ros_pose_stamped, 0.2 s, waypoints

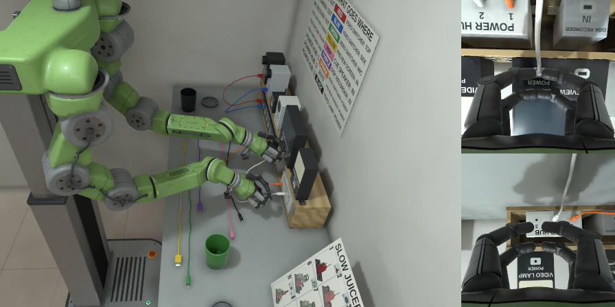R 609 -61 83, 82 2 -57, -3 100 0, 10, tips 18 -13 130, 18 13 130, -18 13 130, -18 -12 130. L 681 86 165, 92 -1 -40, 1 100 0, 6, tips 18 12 130, 18 -11 130, -18 -5 129, -18 5 129. Base. Camera 317 -893 1070, 12 73 -68, 99 -8 9
right_pose: {position: {x: 0.6093, y: -0.0610, z: 0.0826}, orientation: {x: -0.011, y: 0.885, z: 0.007, w: 0.465}}
right_gripper: {position: 0.0099}
right_thumb: {thumb_x: 0.0183, thumb_y: -0.0130, thumb_z: 0.1304}
right_index: {index_x: 0.0184, index_y: 0.0129, index_z: 0.1301}
right_middle: {middle_x: -0.0184, middle_y: 0.0127, middle_z: 0.1303}
right_ring: {ring_x: -0.0184, ring_y: -0.0123, ring_z: 0.1301}
left_pose: {position: {x: 0.6813, y: 0.0856, z: 0.1648}, orientation: {x: 0.003, y: 0.837, z: -0.003, w: 0.547}}
left_gripper: {position: 0.0063}
left_thumb: {thumb_x: 0.0183, thumb_y: 0.0117, thumb_z: 0.1298}
left_index: {index_x: 0.0184, index_y: -0.0106, index_z: 0.1299}
left_middle: {middle_x: -0.0184, middle_y: -0.0051, middle_z: 0.1286}
left_ring: {ring_x: -0.0184, ring_y: 0.0053, ring_z: 0.1289}
base: {forward: 0.0000, left: 0.0000, turn_left: 0.000}

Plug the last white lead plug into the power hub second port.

right_pose: {position: {x: 0.6096, y: -0.0610, z: 0.0823}, orientation: {x: -0.011, y: 0.886, z: 0.007, w: 0.464}}
right_thumb: {thumb_x: 0.0183, thumb_y: -0.0129, thumb_z: 0.1304}
right_index: {index_x: 0.0184, index_y: 0.0124, index_z: 0.1301}
right_middle: {middle_x: -0.0184, middle_y: 0.0122, middle_z: 0.1304}
right_ring: {ring_x: -0.0184, ring_y: -0.0117, ring_z: 0.1297}
left_pose: {position: {x: 0.6897, y: 0.0858, z: 0.1694}, orientation: {x: 0.002, y: 0.835, z: -0.003, w: 0.550}}
left_gripper: {position: 0.0000}
left_thumb: {thumb_x: 0.0183, thumb_y: -0.0051, thumb_z: 0.1181}
left_index: {index_x: 0.0184, index_y: 0.0157, index_z: 0.1099}
left_middle: {middle_x: -0.0184, middle_y: 0.0170, middle_z: 0.1106}
left_ring: {ring_x: -0.0184, ring_y: -0.0175, ring_z: 0.1110}
base: {forward: 0.0002, left: 0.0000, turn_left: 0.000}
